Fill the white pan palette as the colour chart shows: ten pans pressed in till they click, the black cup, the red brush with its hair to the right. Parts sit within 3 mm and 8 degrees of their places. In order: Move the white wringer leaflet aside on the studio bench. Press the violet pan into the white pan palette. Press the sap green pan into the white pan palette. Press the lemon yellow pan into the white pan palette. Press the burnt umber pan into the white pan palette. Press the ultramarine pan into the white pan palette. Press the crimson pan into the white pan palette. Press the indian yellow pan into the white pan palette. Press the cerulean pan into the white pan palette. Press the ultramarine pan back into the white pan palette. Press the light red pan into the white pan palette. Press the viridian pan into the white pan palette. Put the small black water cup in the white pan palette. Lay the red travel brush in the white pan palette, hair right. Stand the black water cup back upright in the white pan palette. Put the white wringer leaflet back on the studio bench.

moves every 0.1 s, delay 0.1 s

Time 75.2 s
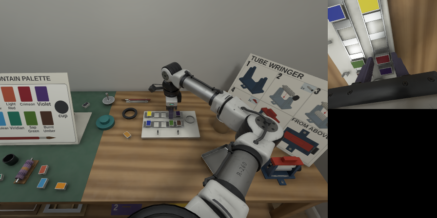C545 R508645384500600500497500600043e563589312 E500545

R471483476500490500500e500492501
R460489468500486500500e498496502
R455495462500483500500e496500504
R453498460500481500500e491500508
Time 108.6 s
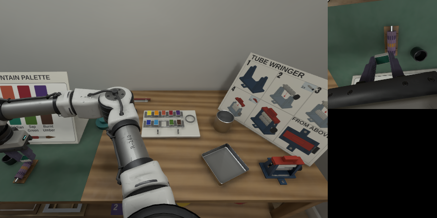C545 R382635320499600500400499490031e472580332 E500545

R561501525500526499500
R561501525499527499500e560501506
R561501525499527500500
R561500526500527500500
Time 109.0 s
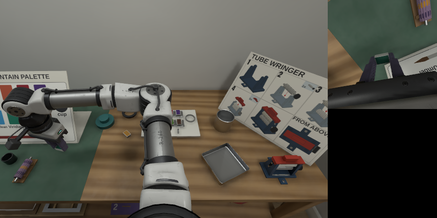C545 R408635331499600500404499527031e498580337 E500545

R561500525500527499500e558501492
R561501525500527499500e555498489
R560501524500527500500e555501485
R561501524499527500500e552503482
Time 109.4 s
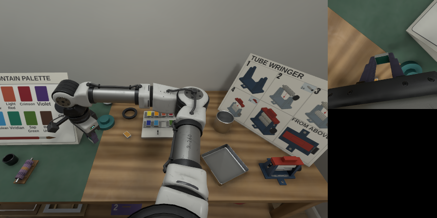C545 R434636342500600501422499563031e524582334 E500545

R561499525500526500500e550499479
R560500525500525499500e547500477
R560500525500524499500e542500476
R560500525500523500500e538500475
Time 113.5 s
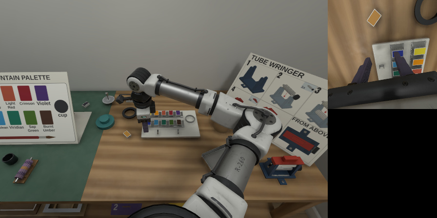C545 R478636356500600501486499599054e560583315 E500545

R445500469500489500500e466499524
R445499469500488500500e462498524
R445499469500489500500e459501523
R445500470500489501500e455501521
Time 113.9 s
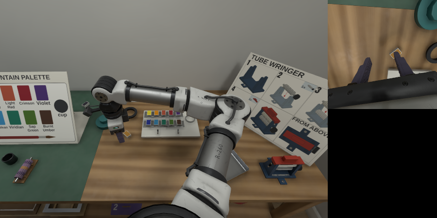C545 R455635343501600500469500595054e546582325 E500545

R444500472500489501500e450499520
R443500474500490500500e444498518
R441499478500491500500e442498515
R440498482500492501500e440498509
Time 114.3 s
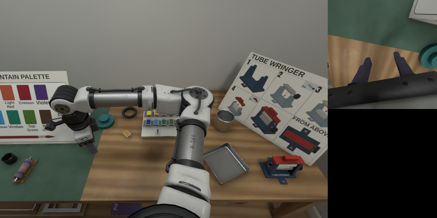C545 R431635331501600500455500589054e524582334 E500545

R439500486499495501500e440499506
R438499491500498501500
R438500495
R438498497
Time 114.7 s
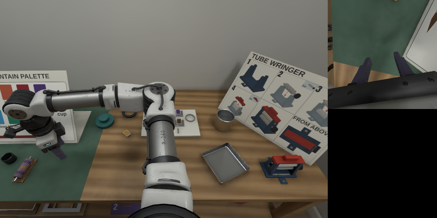C545 R405634326500600500449500586054e498580337 E500545

R438499498e441496488
R438499499e440494484
R438500499e440496478
R439501499e441499474
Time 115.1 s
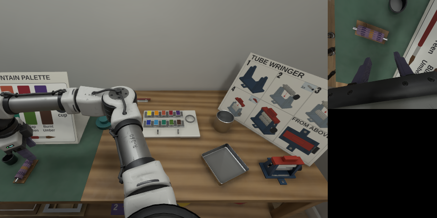C545 R378635325500600500449500586054e471580332 E500545

R444501500e445498471
R452503499e451500469
R467506500e466502476
R481509501
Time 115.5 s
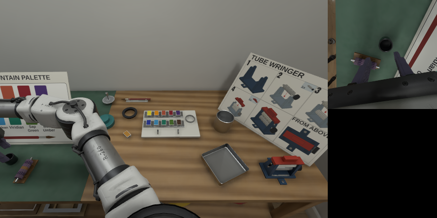C545 R355636324501600500449500586054e447580319 E500545

R493507503500500501500
R498503502
hold
hold
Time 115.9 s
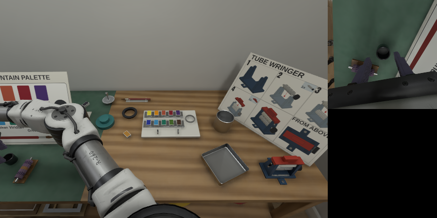C545 R352638324500600500449500586054e442581315 E500545

R500509501
R499518502
R499521501
R500518500
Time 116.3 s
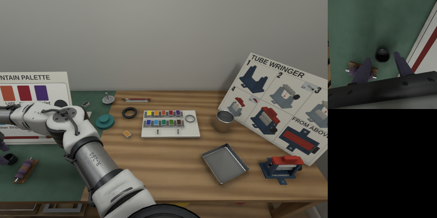C545 R352643325500600500449500586054e442583315 E500545

R500513500
R500509500
R500505500
hold
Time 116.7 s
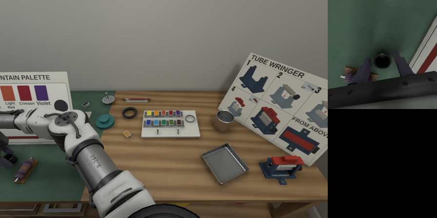C545 R352648325500600500449500586054e442586314 E500545

hold
R500500500500500500460
R500500500500500500460
R500500500500500500460
R500499500500500500460
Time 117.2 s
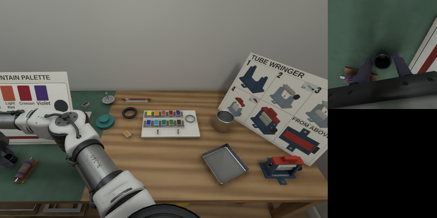C545 R352648325500600500449500586043e442586314 E500545

R500500500500500500463
hold
R500500500
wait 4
R501489500
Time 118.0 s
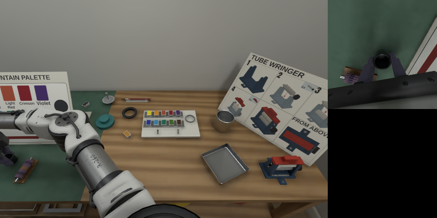C545 R352648325500600500449500586036e442586314 E500545

R504477500e504485505
R519469501
R537470503
R552480505
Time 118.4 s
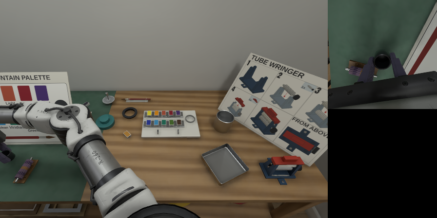C545 R355640325500600500449499586036e446582318 E500545

R561489505e559496533
R565496505e562497528
R566499505e562500522
R566501504e562502517
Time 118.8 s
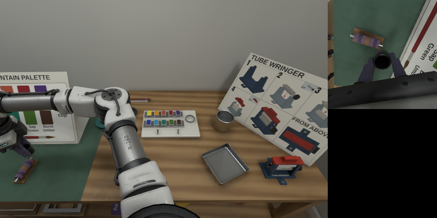C545 R379634327499600501449499586036e470579331 E500545

R566501505
R566501505
R566501505500500499500e564502502
R565500506
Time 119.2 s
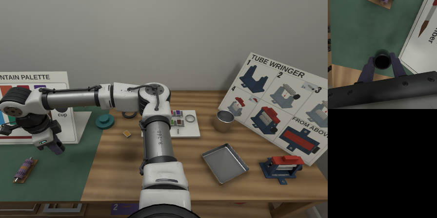C545 R407634329499600500449499586036e498581337 E500545

R565500508
R565500511499500499500e563501487
R565500514e562500482
R564500518e560501477
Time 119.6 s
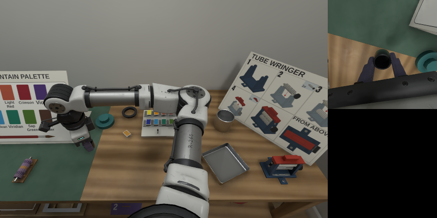C545 R435633332499600501449499586036e525581334 E500545

R562500522e556501474
R561501526e551502472
R560501528e545503471
R559499530500500499500e540499471
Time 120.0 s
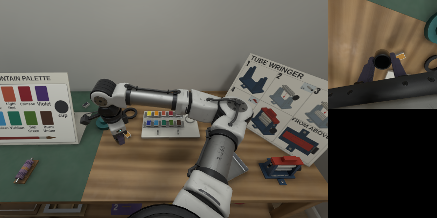C545 R461634341499600500449500586036e550583323 E500545

R558499529e534498472
R558500529e531500472
R558500529e526500474
R558500529e520500478
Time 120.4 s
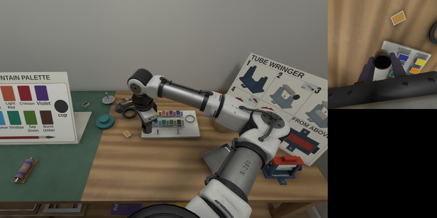C545 R486634354500600500449500586036e565583310 E500545

R558500529e517499480
R558500529e513498484
R557501529e510499487
R553502527e506500492
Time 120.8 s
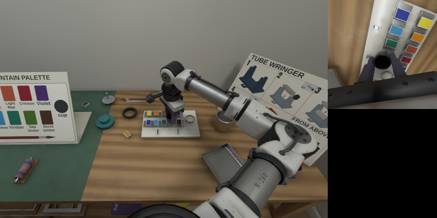C545 R510634366500600500449500586036e573582301 E500545

R547505523e505500493
R531511515
R516512508500500499500
R506509503
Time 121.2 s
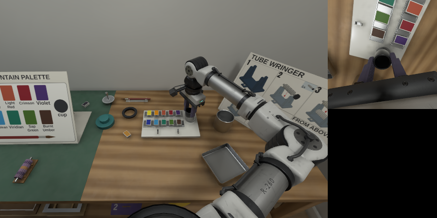C545 R530636376500600500449500586036e575583298 E500545

hold
hold
hold
R499504500
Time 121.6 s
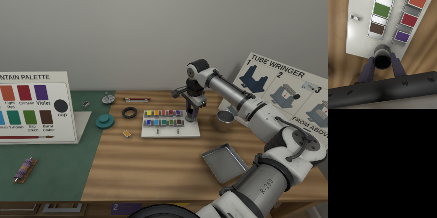C545 R531638377501600500449500586036e575584298 E500545

R499507501
R499508501
R500508500
R500507500
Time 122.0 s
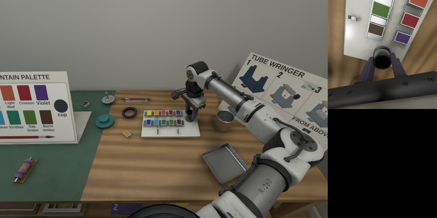C545 R531641377500600500449500586036e575585298 E500545

R500505500
R500505500
R500505500
hold
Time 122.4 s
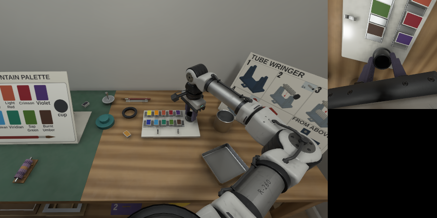C545 R531643377500600500449500586036e575587298 E500545

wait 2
R499502501
R499502500
R499502499
hold
R500502498
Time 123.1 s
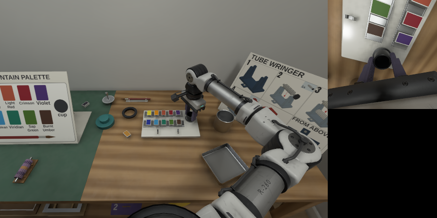C545 R531643377501600501449500586036e575587298 E500545

R501502499
R501502500
R500501501
R499502502
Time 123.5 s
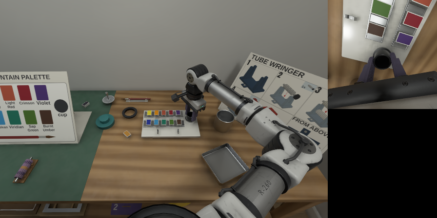C545 R531643377500600500449500586036e575587298 E500545

R499502501
R500503499
hold
hold
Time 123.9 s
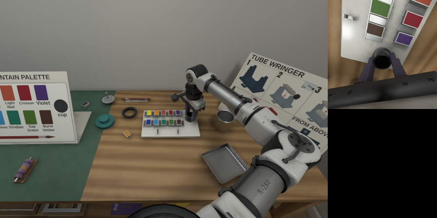C545 R531644377500600500449500586036e575587298 E500545

hold
R499501500500499500514
hold
hold
hold
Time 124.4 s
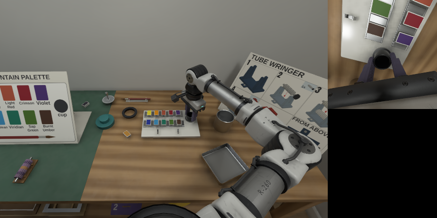C545 R531644377500600501448500586036e575587298 E500545

R500501500
hold
hold
hold
R498490501500499500500e499493502
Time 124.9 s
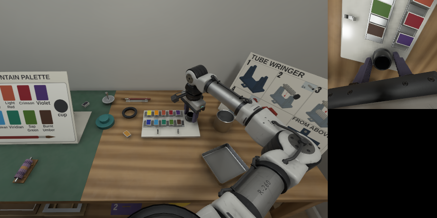C545 R531644377500600501448500586050e575588298 E500545

R494481503500496500476e498487504
R483481510500486500500e490487515
R472486516499475500500e482492524
R464493521500468501500e478495527
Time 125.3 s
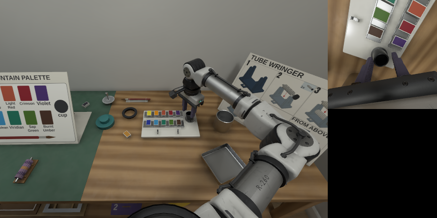C545 R527637380501600500437500578035e573584301 E500545

R466500520500466501500e478496525
R469501517500465501500
R470504516500465500500
R471504515500465500500
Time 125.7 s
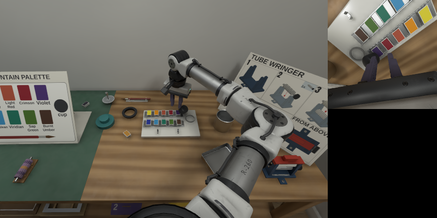C545 R513635388500600500407500537026e564581312 E500545

R473501515500466501500
R474499514500466501500e478496518
R474500515500466500500
R475500514500466500500
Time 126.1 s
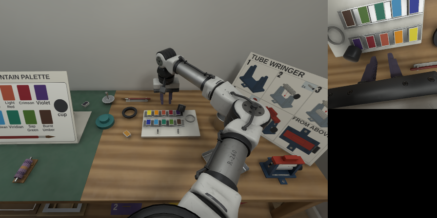C545 R501635394500600500401500487026e555581319 E500545

R475500514500466500500
R475500514500466500500e475497515
R474500514500466500500e474497514
R473500515501466500500e473496514
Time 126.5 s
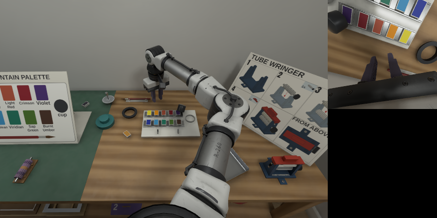C545 R490636400500600499420500441026e544581326 E500545

R472500515501466500500
R472500516500466500500
R470500517500466500500
R468502518500466500500
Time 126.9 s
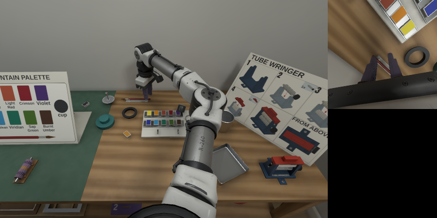C545 R478636407500600499458499409026e532580332 E500545

R468504517501468500500
R475507513501477499500
R485509508501486499500
R494507504500493500500
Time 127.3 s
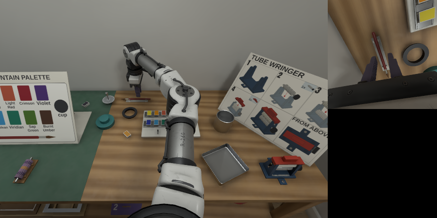C545 R467638413500600500497500400026e515581336 E500545

hold
hold
R500500500
R500502500
R500509502
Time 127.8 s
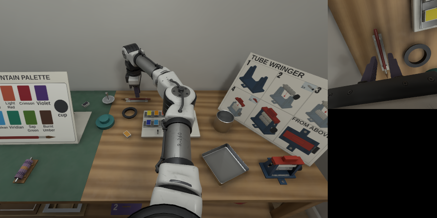C545 R466640414500600500501500400026e512582336 E500545

R501516503e498503499
R501518502e499504499
R501515501
R500513500
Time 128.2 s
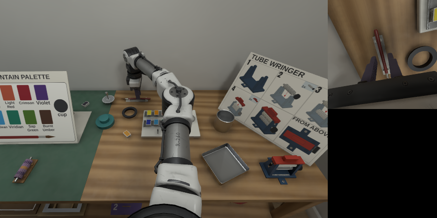C545 R466644414500600500501500400026e511583336 E500545

R500509501
R500504501
R500501500
hold
